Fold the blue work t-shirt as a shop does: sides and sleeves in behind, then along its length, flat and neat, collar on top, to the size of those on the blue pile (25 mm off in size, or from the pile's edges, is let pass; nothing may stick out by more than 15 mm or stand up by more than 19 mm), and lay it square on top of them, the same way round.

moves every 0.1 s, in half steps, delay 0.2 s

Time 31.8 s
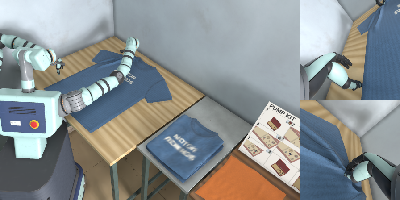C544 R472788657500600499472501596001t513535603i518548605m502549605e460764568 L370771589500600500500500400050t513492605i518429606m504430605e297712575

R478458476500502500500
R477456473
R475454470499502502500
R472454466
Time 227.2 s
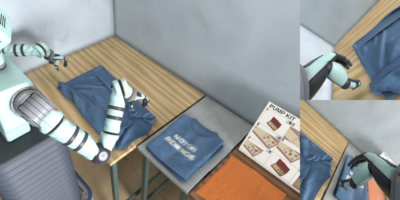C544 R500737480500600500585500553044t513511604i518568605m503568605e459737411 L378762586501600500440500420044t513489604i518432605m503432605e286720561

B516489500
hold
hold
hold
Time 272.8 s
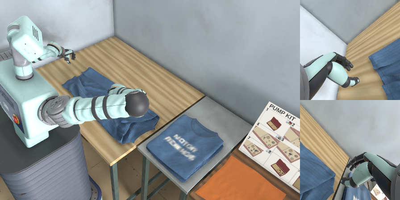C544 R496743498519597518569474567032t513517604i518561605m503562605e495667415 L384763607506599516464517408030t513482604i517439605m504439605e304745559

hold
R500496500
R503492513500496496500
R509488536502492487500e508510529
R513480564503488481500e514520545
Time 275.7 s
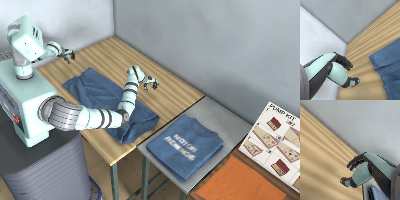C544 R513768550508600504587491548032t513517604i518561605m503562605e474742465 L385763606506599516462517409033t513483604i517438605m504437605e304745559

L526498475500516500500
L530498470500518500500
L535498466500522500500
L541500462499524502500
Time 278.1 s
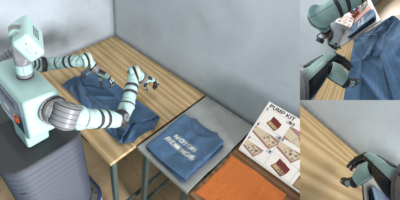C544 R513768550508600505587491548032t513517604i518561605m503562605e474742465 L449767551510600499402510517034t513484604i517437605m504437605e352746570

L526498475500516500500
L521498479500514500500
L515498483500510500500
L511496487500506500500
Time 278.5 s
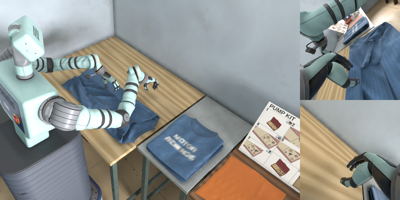C544 R513768550508600505587491548032t513517604i518561605m503562605e474742465 L456768545509600498405509531034t513484604i517437605m504437605e361745568

L505496494500504500500
L502496496
hold
hold
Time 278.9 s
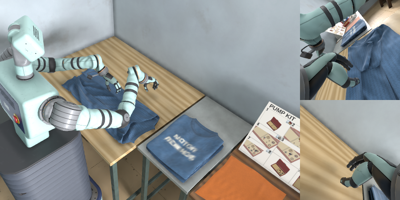C544 R513768550508600505587491548032t513517604i518561605m503562605e474742465 L458768542509600497407509535034t513484604i517437605m504437605e364745568

hold
B500501506
B499501518
B498502530
B498503541
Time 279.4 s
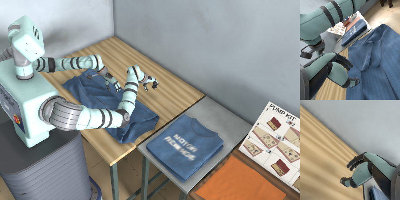C544 R511768552507600505586491550032t513517604i518561605m503562605e474742466 L457768544509600498406509534034t513484604i517437605m504437605e364745568

B497504551
B496505560
B496505566
B496505571
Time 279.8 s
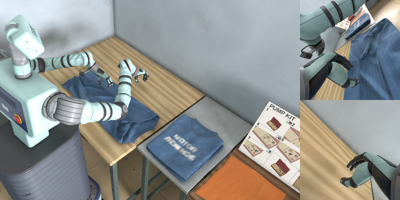C544 R492768574506600506577491563032t513517604i518561605m503562605e469742483 L440768557509600499402509518034t513484604i517437605m504437605e343745565

B496506574
B496506574
B496505573
B496505570
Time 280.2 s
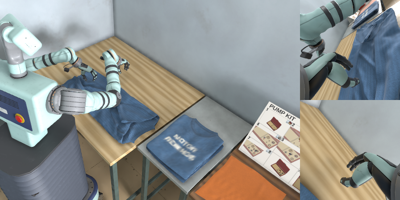C544 R464768595505600507563491577032t513517604i518561605m503562605e462742499 L417768568509600501400509499034t513484604i517437605m504437605e323745558

R500496496500500500500 B496505564
B496505555
B497504547
B498503537
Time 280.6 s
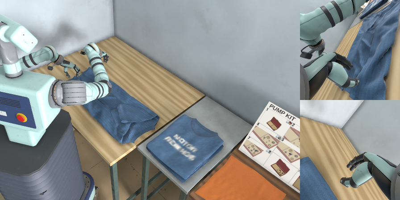C544 R428768612504600508544491589032t513517604i518561605m503562605e445742520 L388768575509600503403509476034t513484604i517437605m504437605e296745542

B499502525
B500501512
hold
hold
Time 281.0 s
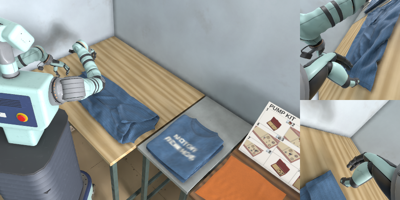C544 R414768617503600508537491593032t513517604i518561605m503562605e438742526 L377768576509600503406509468034t513484604i517437605m504437605e288745536

hold
hold
hold
L499498497
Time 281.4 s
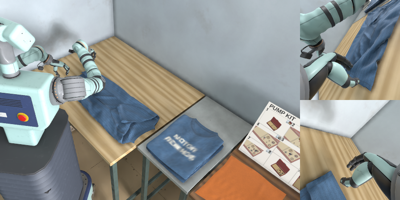C544 R414768617503600508537491593032t513517604i518561605m503562605e439742526 L377768576508600503406509468034t513484604i517437605m504437605e288745536

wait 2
R501498498t500499500i500501500m500501500 L499498497
R499502502497500501500 L497504496
R497510505 L495512497
R497522510494500504500 L488524496499500502500
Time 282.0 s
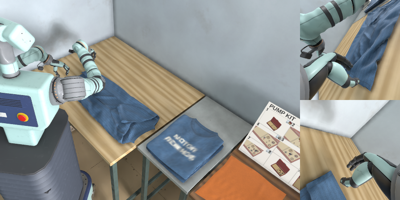C544 R414769617503600508537492593032t513517604i518562605m503562605e438741527 L377768576508600503406509468034t513484604i517437605m504437605e288745536

R500532513489500504500 L486534497
R500540513489498504500 L490542497499500502500
R499544511491498505500 L493546496
R499542506 L497544496499500502500
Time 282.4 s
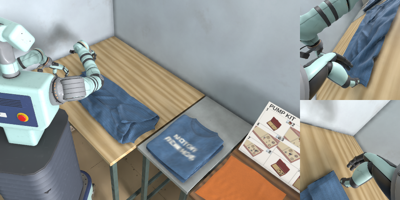C544 R414774619501600502537497593033t513516604i518562605m503563605e436739529 L375774576508600503406508468034t513484604i517437605m504437605e287747534

R502538501497500501500 L499538497
R503526499 L501528498
R501514498 L501516498
R499506497 L499506497
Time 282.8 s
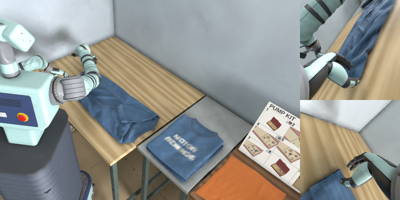C544 R414784621499600497536503593034t513516604i518562605m503563605e433737530 L374784576506600502405507468034t513484604i517437605m504437605e287751530

L499500497
hold
hold
hold
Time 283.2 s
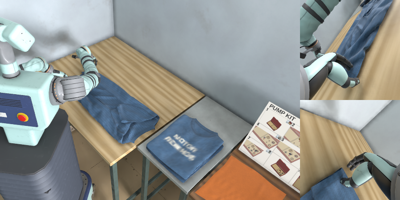C544 R414787621499600497536503593034t513516604i518562605m503563605e432737530 L374787576506600502405507468034t513484604i517437605m504437605e288752529

hold
hold
R500494496
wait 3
R499500497 L501500498
R499502497 L501502498
R500504496 L501504498
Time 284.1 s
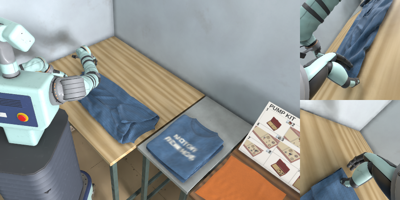C544 R414786621499600497536503593034t513516604i518562605m503563605e432738530 L374787576506600502405507468034t513484604i517437605m504437605e288752530

R500506496 L501506498
R502506496 L501506498
R501504498 L501506498
R499504497 L501506498
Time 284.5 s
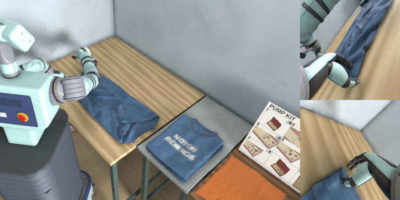C544 R414788621499600497536503593034t513516604i518562605m503563605e432738530 L374788576506600502405507468034t513484604i517437605m504437605e288752529

R500504496 L501506498
R500506496 L501506498
R500506496 L501506498
R501496498 L501498498
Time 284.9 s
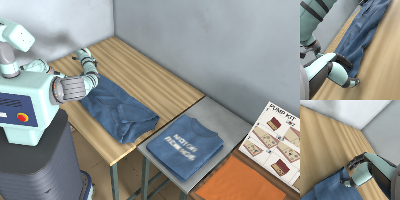C544 R414790621499600497536503593033t513516604i518562605m503563605e431738530 L374790576507600502405507468034t513484604i517437605m504437605e289753529

hold
Rt500498501 L500498500
hold
hold
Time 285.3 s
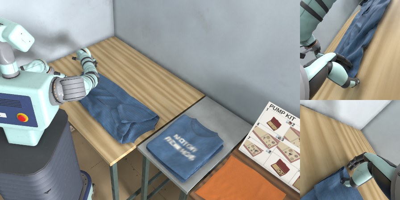C544 R413790621499600497536503593033t513516604i518562605m503563605e431738530 L374790576506600502405507468034t513484604i517437605m504438605e289753529

hold
Lm499500500
R500500496
R500502496 L501500498
L501502498
hold
R501502498
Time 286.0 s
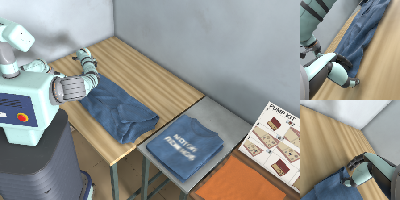C544 R413790621499600497536503593033t513517605i518562605m503563605e431738530 L374790576507600502405507468034t513484604i517437605m503438605e289753529

Rt500501500i500499500m500498500 Lt500498500i500502500m501501500
R500502496t500504499i500498500m500499500 L501502498t501496500
R498502495t500502500m500498500 L503502499t501490498i500506499m501503499
R500502496t500503500 L504502500t501483497i500509498m500506499
R501500494t501508498i500495499m500497499 L506502501i500509498
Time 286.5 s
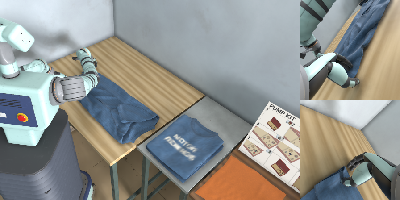C544 R413790621499600497536503593030t512518604i518561605m503562605e431738530 L374790576506600502405507468032t512483604i517439605m504438605e289753529

R501500494t501502500i500497500m500497500 L504500500t501486496i500509498m500506499
R499502493t501504500i500497500m500498500 L503500499t501489496i500508498m500506499
R499500493t500499501i500500501 L503500499m500506499
R499500493t500501501i500497500m500496500 L502500501t500495499i500505499m500505500
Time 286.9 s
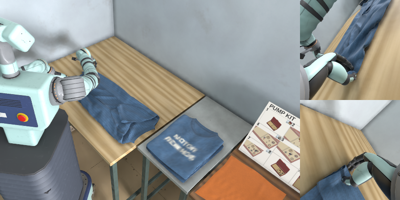C544 R413790620499600497536503593023t513522604i518557605m503559605e431739529 L375791576507600502405507468007t514466601i517449603m504444603e290753529

R498502495t500502500m500498500 L504500502i500504499m500504500
R498502495t501509498i500492498m500496499 L504500500t500495499i500505499m500504500
R499502493t502517494i499488496m500494498 L503502499t501494498i500505499m500504500
R501502494t502516494i499488496m500494498 L503502499i500505499
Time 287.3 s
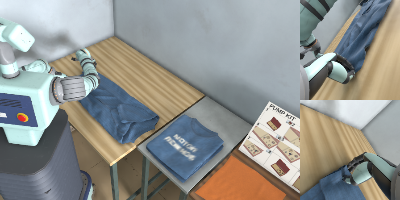C544 R413790619499600497536503593018t513525604i518556605m503556605e432740529 L376791576507600502405507468000t514462600i518453602m504449603e290753529

R500502496m500495499 L504502500t501493498i499505499m500504500
R498500495t501508497m500496499 L504502500
R499500493i500493498 Lt501491497i499505498m500503500
R501502494t501508497 L504502500i500506498m500504499
